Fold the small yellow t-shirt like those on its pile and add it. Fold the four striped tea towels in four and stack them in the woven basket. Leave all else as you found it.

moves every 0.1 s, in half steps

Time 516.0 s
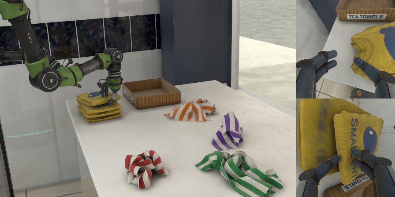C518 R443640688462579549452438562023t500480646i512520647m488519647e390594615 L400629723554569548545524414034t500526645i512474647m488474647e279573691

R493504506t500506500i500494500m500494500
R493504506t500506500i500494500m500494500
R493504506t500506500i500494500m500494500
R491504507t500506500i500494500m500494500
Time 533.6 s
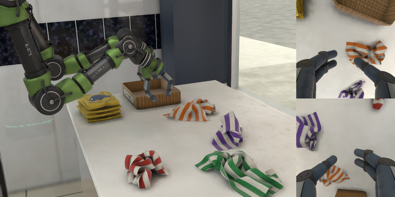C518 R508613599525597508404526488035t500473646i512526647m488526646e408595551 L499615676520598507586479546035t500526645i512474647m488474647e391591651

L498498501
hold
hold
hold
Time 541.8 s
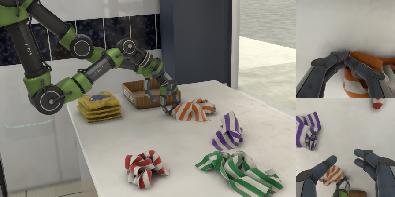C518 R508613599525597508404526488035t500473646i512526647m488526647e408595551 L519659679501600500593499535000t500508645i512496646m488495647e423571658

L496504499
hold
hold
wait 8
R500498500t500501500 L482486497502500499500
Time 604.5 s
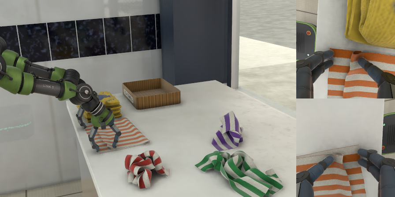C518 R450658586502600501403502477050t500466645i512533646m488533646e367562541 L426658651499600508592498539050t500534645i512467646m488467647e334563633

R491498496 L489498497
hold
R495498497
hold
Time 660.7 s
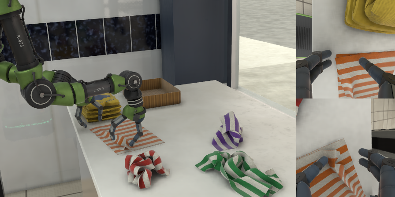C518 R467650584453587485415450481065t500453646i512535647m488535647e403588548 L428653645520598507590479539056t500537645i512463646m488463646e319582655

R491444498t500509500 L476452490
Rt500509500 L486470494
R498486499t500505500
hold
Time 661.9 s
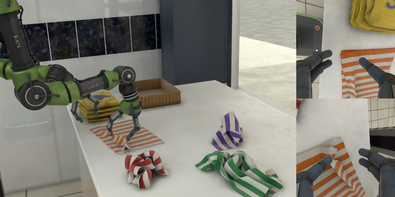C518 R465647586459590486411458483055t500463646i512535647m488535647e398589546 L425647644520598506590479539056t500537645i512464646m488464646e316580657

R489528499
R485526492
R484524488
R482524486499500498500
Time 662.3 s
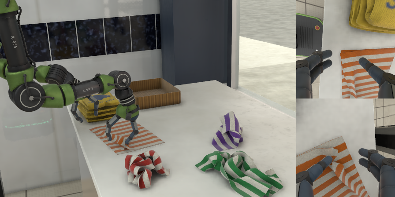C518 R464652585464593488409462484055t500463646i512535647m488535647e394589544 L425647644520598506590479539056t500537645i512464646m488464646e317580657

R481518483
R479512479
R478506475
R478504473
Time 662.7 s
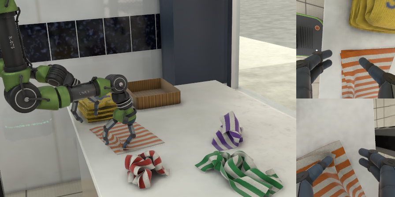C518 R461654582464593488408463484055t500463646i512535647m488535647e391589542 L425647644520598506590479539056t500537645i512464646m488464646e317580657

R478502473
R478500473
R478496475
R481490478
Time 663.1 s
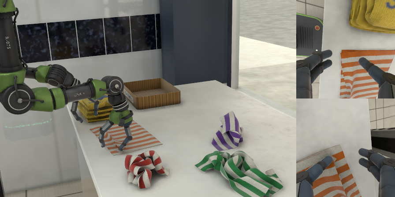C518 R457654578465593488408463484055t500463646i512535647m488535647e387589539 L425647644520598506590479539056t500537645i512464646m488464646e317580657

R484484482
R487476485
R493472491
R499468496
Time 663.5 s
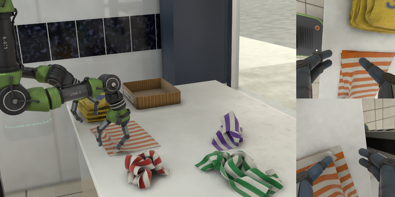C518 R455651576465593488408463484055t500463646i512535647m488535647e384589538 L425647644520598507590479539056t500537645i512464646m488464646e317580657

R502468501
R505468503
R505468505
R505468505
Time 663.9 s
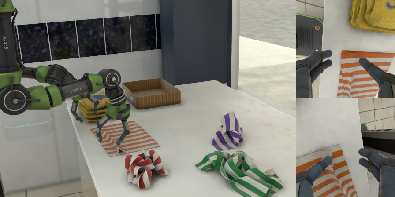C518 R456647576465593488408463484055t500463646i512535647m488535647e385589538 L425647644520598507590479539056t500537645i512464646m488464646e317580657

R505476503
hold
hold
hold
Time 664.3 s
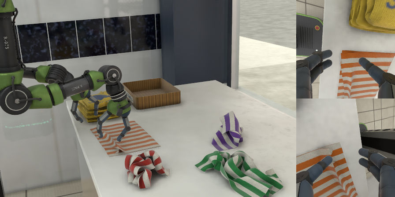C518 R457644577464593488408463484055t500463646i512535647m488535647e385589538 L425647644520598507590479539056t500537645i512464646m488464646e317580657

hold
R508504508501500496500t500498500i500503500m500503500 L525502499497498511500t500502500i500498500m500498500
R519510515504500493500 L548504501492496523500
R529516521505500488500 L571506501488494532500t500502500
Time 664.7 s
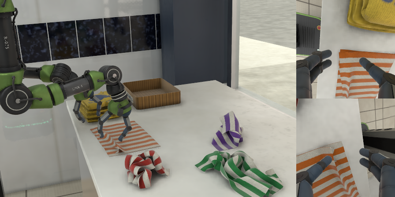C518 R458644578466594489408465484059t500462646i512537647m488537646e386589539 L429648644513599505590486541058t500538645i512463646m488463646e320582654

R534518524504500486500m500501500 L579506500488494537500
R534518524504500486500 L583506499488494539500
R532518526504500486500 L583506499488492539500
R532518526506500486500 L581506500488492539500
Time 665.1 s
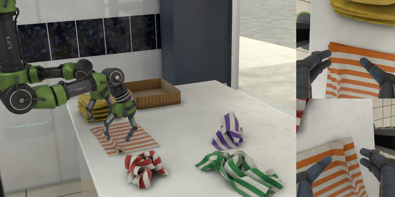C518 R464648582473596491406472483059t500461646i512538647m488538646e388589540 L441649644493600498589507545059t500539645i512462646m488462646e341588647

R530516525506500486500 L575504502488492537500
R521512517 L554502501
R511506509 L532498501
hold
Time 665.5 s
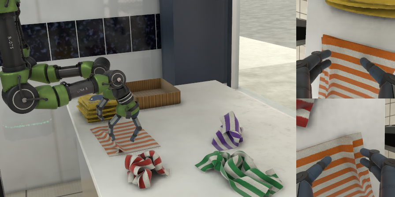C518 R468650585478597493404477483059t500461646i512538647m488538646e389589541 L449650644479598493586521546059t500539645i512462646m488462646e359589645

L502498499499500502500
hold
hold
R500500500
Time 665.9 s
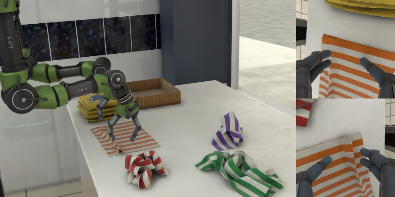C518 R468650585478597493404477483059t500461646i512538647m488538646e389589541 L449650644478597493586522546059t500539645i512462646m488462646e360589645

hold
R500504500 L498504501
R498510499 L498508501
R498514499499500498500 L498514501
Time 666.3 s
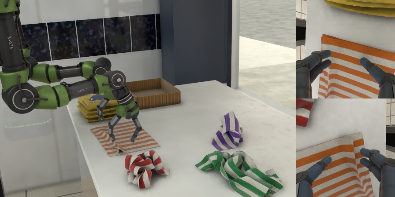C518 R468650585478597493404477483059t500461646i512538647m488538646e390589541 L449651644478597493586522546059t500539645i512462646m488462646e360589645

R498516499 L498516501
R500518500 L498518501
R500518500 L498518499
R500518500 L498516499502498499500
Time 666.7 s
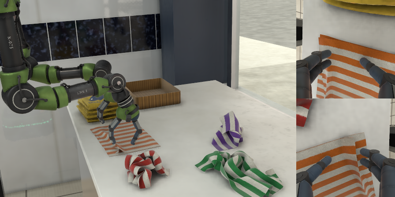C518 R468653585479597493404478483059t500461646i512538647m488538646e390589541 L449653644478597493586522546059t500539645i512462646m488462646e360589645

R498518501 L498516499
R498516501 L498516501
R498516501 L500516500
L500512500
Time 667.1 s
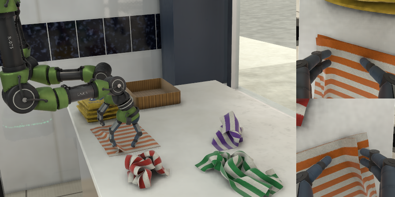C518 R468656585479597493404478483059t500461646i512538647m488538646e390589541 L449656644479597493585522547059t500539645i512462646m488462646e360589645

hold
hold
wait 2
R492502500502500499500 L505502505498500499500
R484504501504502501500t500499500 L515502510
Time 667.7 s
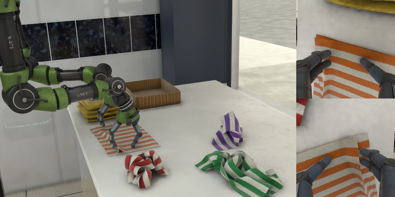C518 R468657585479598493404478483060t500461646i512538647m488538646e390589541 L450657644479597493585522547059t500539645i512462646m488462646e361589645

R475504501 L527502513496500499500t500501500
R471502502507502502500 L533502515496500499500
R471502502507502502500 L536502517496500499500
R470502504507504504500 L538502516496500499500
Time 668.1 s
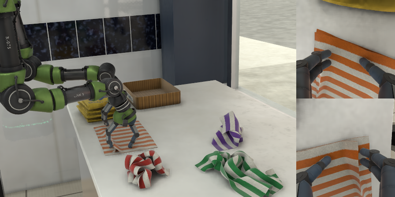C518 R465657585479598496404478483060t500460646i512538647m488538646e387589539 L454657646479597491586522547058t500538645i512462646m488462646e365589645

R469502507507504504500 L540502516496500499500t500503501
R467500509507504504500 L539500514495500497500
R467500509507502504500 L541500513
R467500509507502504500 L541502511496500499500t500504501
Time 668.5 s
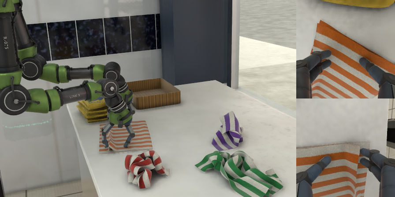C518 R460657587477597501404477484060t500460646i512538647m488538646e384589537 L461657649481597489586522546058t500538646i512462646m488462646e371588646

R468500511507504504500 L540502509496500499500
R467500516507504504500 L540502508496500499500
R468500518507504504500 L539502506496500499500t500504500
R466500518507504504500t500501500 L541502505496500499500
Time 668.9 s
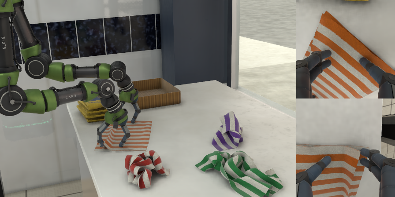C518 R455657589475597505404476485060t500460646i512538647m488538646e381589535 L468657650481597487586523546059t500538646i512462646m488462646e377587646

R466500518507504504500 L542502501496500499500
R463500517507504504500 L540502495494500500500t500504500
R461500517507504504500 L540502489
R461500515507502504500 L537502485494500500500
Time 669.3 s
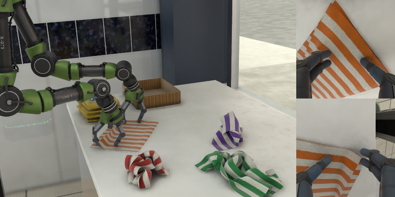C518 R450657592474596509404475486060t500461645i512538647m488538646e379589533 L474657650482597485586523545060t500540645i512462646m488462646e384585647

R470500513507502502500 L526502489
hold
hold
R496500501501500502500 Lt500502501
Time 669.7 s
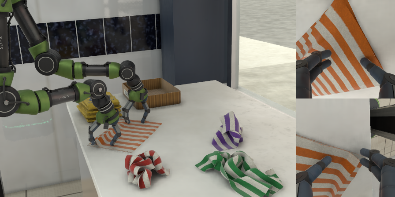C518 R446657593473596512404475486060t500461645i512538647m488538646e377588531 L478657648482597483586524545061t500540645i512462646m488462646e387584647

hold
Rt500499500
R496502501 L499504496
R487502506502502501500 L507504490498502501500t500502500
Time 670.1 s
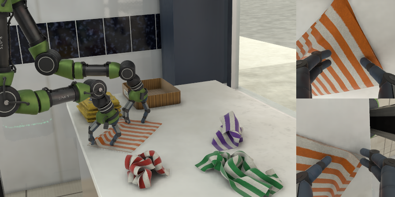C518 R446657593473595512404474486060t500461645i512538647m488538646e377588531 L478656648482597483586523545060t500540646i512462646m488462646e387584647

R477502513505502503500 L518504482
R469502517507504504500 L525506476496502499500
R464502521508504506500 L528506473t500502500
R463502523508504506500 L527506471494500500500
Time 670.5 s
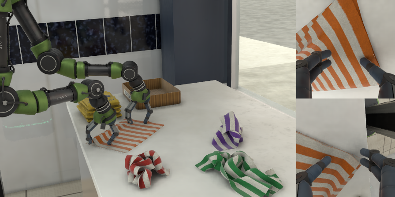C518 R443657596472595515404474487060t500460645i512538647m488538646e376588530 L481657646483597482587523544060t500539645i512462646m488462646e391583646

R463504525508504506500 L527506470494500500500
R464504527508504506500 L526504468494500500500
R466504528508504506500 L526504466494500500500t500503501
R467502530508504506500 L521504465494500500500
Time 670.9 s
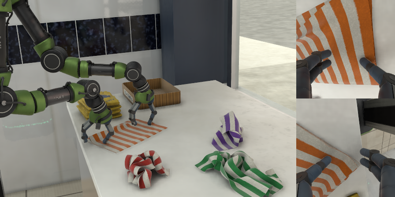C518 R438657600470593520405472488060t500461645i512538647m488538646e376588528 L486657641484597480587524543059t500539645i512462646m488462646e395581645

R469502532508504506500 L521504465494500500500
R472502533508502506500 L517506464494500500500
R472502535508502506500t500500501 L516506462
R475504536508502506500 L514506461494502502500
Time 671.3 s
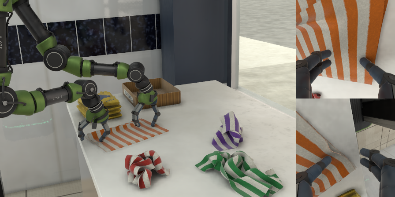C518 R434656605469592524405471489060t500461645i512538647m488538646e376588527 L490657636485596477587524543059t500539646i512462646m488462646e399579644

R477504538508504506500 L511504459494502502500t500503500
R480504539508504506500 L511504459494500502500
R481504536508504506500t500498500 L509506460494500500500
R485504529 L506506469
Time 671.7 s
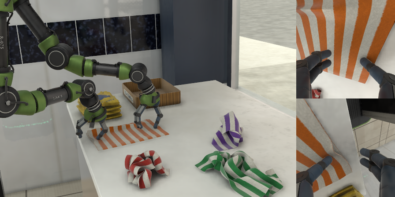C518 R431656610467590529405469490058t500463646i512538647m488538646e378588527 L492656630485596475587524542060t500539645i512462646m488462646e402577642

Rt500497500
R494502508503500503500t500496501 Lt500503501
hold
R496504501
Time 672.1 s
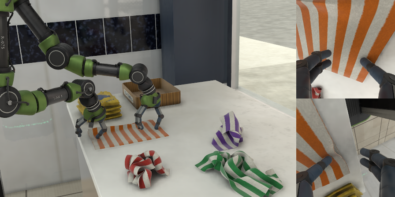C518 R430656612467589531406468490059t500462646i512538647m488538646e378588527 L493656628486596474588524542060t500540646i512462646m488462646e402577642

R496504501
R496500501t500496500 L496502499
R498480501 L494482500t500502500
R504460499498498501500 L490460503
R524456491496496495500t500499500 L478456510502502499500t500501500
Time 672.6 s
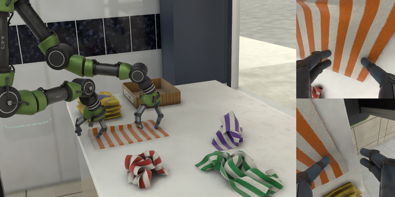C518 R430654612466589531406468489062t500459646i512538647m488538646e378588527 L493655628485595474587525542062t500541646i512462646m488462646e401577642

R547466483495492489500t500502500 L462464521505504495500t500498500
R564480476493490483500 L448480529506506492500
R573488471493488481500 L443486533508508492500
R577492470492488479500 L441490535508508492500
